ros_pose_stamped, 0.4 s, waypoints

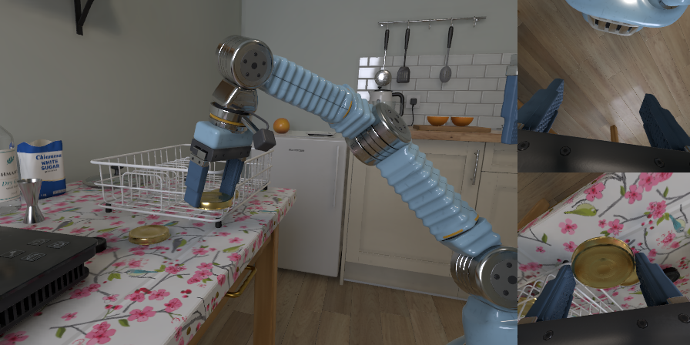R 552 -424 100, 15 -25 -96, 89 45 2, 74. L 309 -44 223, 0 0 -100, 0 100 0, 94. Camera 733 95 242, -46 -87 -19, -89 46 2
right_pose: {position: {x: 0.5520, y: -0.4243, z: 0.0996}, orientation: {x: 0.521, y: 0.840, z: -0.071, w: 0.130}}
right_gripper: {position: 0.0744}
left_pose: {position: {x: 0.3092, y: -0.0444, z: 0.2230}, orientation: {x: 0.000, y: -1.000, z: 0.000, w: 0.000}}
left_gripper: {position: 0.0940}

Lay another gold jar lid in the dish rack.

right_pose: {position: {x: 0.5312, y: -0.4676, z: 0.1757}, orientation: {x: 0.499, y: 0.844, z: -0.078, w: 0.179}}
right_gripper: {position: 0.0645}
left_pose: {position: {x: 0.3095, y: -0.0446, z: 0.2229}, orientation: {x: 0.000, y: -1.000, z: 0.000, w: 0.000}}
